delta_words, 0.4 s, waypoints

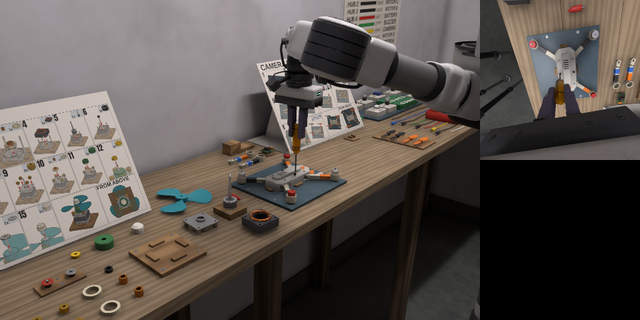R 141 354 1102, 0 100 -1, -77 0 63, 17. Base. Camera 504, 0 36 93, 100 0 0

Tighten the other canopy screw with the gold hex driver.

R down 6 ccw 3 close 9 B500500500
